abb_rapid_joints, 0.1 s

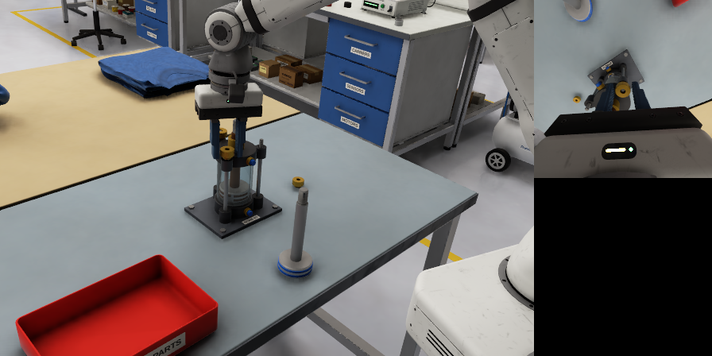R joints -43 32 90 0 58 -128, 483 395 164, 0 0 -100, 15 99 0, 32. Torso joints 480. Camera -327 716 611, 77 -39 -50, -41 -91 7
MoveAbsJ [-43.1,32.1,89.6,-0.1,58.4,-128.4], vmax, fine, tool0;
g_MoveTo 32.3;
Set_torso [479.9];

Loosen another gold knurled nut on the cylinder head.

MoveAbsJ [-43.1,32.1,89.5,0.0,58.5,-97.3], vmax, fine, tool0;
